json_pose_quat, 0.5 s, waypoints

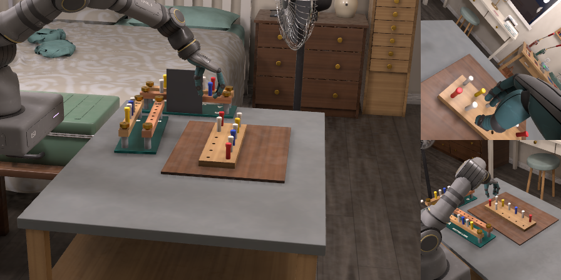R 570 227 132, -1 0 -100, 100 -2 -1, 27, tips 13 19 105, 17 60 105, 3 59 106. Base. Camera 834 -1588 662, -13 93 -34, 99 15 2
{"arm": {"position": [0.570, 0.227, 0.132], "rotation": [0.004, -0.716, -0.698, 0.005], "gripper": 0.027, "thumb": [0.013, 0.019, 0.105], "index": [0.017, 0.060, 0.105], "middle": [0.003, 0.059, 0.106]}, "base": [0.000, 0.000, 0.000]}

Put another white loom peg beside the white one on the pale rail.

{"arm": {"position": [0.602, 0.227, 0.087], "rotation": [0.000, -0.707, -0.707, 0.005], "gripper": 0.028, "index": [0.017, 0.059, 0.105]}}
